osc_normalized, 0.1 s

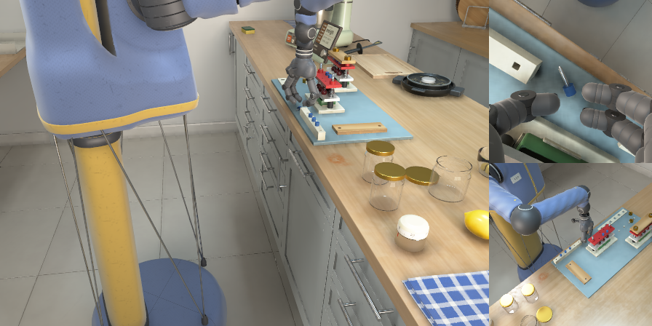R 608 -24 954, 0 0 -100, -24 97 0, 22, tips 0 -23 159, 15 21 160, -15 22 160. Base. Camera -206 -1273 1518, 37 79 -48, 91 -42 0

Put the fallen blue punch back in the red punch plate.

[0.001, -0.004, -0.049, 0.000, 0.000, 0.000, 0.71, 0.000, 0.000, 0.000, 0.000, 0.000, 0.000, 0.000, 0.000, 0.000, 0.000, 0.000, 0.000]
